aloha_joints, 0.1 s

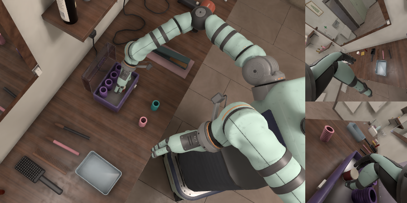R joints 39 79 -56 83 125 -43 -39, 488 -416 885, 3 -2 -100, 72 69 0, 45, tips 13 11 104, 18 69 105, 4 68 105. L joints 145 35 -97 76 -99 94 -140, 466 -47 1351, 0 0 -100, -100 0 0, 81, tips 13 10 103, 18 -89 104, 3 -89 105. Torso joints 302. Camera 636 22 1985, -22 -29 -93, -95 27 15
[2.523, 0.612, -1.695, 1.331, -1.726, 1.643, -2.438, 1.00, 0.013, 0.010, 0.103, 0.018, -0.089, 0.104, 0.003, -0.089, 0.105, 0.686, 1.371, -0.982, 1.452, 2.188, -0.743, -0.688, 0.56, 0.013, 0.011, 0.104, 0.018, 0.069, 0.105, 0.004, 0.068, 0.105, 0.302]

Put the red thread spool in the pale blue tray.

[2.523, 0.612, -1.695, 1.331, -1.726, 1.642, -2.438, 1.00, 0.013, 0.010, 0.103, 0.018, -0.089, 0.104, 0.003, -0.089, 0.105, 0.678, 1.355, -0.982, 1.437, 2.181, -0.735, -0.700, 0.57, 0.013, 0.010, 0.104, 0.018, 0.069, 0.105, 0.004, 0.069, 0.105, 0.302]
